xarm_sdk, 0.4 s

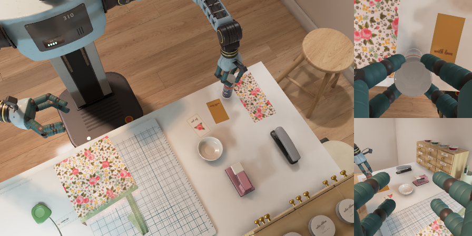R 437 -106 363, 51 85 -11, 86 -52 1, 47, tips 19 -33 131, 19 30 131, -19 30 131, -19 -30 131. L 448 490 120, 27 2 -96, 6 -100 0, 16, tips 19 16 129, 19 -16 130, -19 -17 130, -19 18 130. Camera 925 0 1235, -35 19 -92, 47 89 1
right.set_servo_cartesian([436.6, -105.7, 363.0, 176.0, -83.6, 62.9])
right.set_gripper_position(356)
right.move_thumb(18.6, -33.2, 130.8)
right.move_index(18.6, 29.7, 131.1)
right.move_middle(-18.6, 29.7, 131.1)
right.move_ring(-18.6, -29.7, 131.1)
left.set_servo_cartesian([448.2, 489.7, 119.7, -179.9, -15.8, 3.6])
left.set_gripper_position(120)
left.move_thumb(19.4, 15.8, 129.1)
left.move_index(18.6, -16.2, 129.7)
left.move_middle(-18.6, -17.2, 130.2)
left.move_ring(-18.6, 17.5, 130.1)

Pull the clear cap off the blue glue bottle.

right.set_servo_cartesian([446.0, -75.2, 332.0, 150.4, -82.4, 87.4])
right.set_gripper_position(540)
right.move_thumb(18.6, -43.8, 131.3)
right.move_index(18.6, 43.7, 131.7)
right.move_middle(-18.6, 43.7, 131.7)
right.move_ring(-18.6, -43.7, 131.7)
left.set_servo_cartesian([448.0, 469.9, 156.8, -180.7, -17.0, 0.8])
left.set_gripper_position(8)
left.move_thumb(18.6, 2.0, 123.2)
left.move_index(18.6, 8.0, 117.4)
left.move_middle(-18.6, 8.9, 116.8)
left.move_ring(-18.6, -9.0, 116.7)
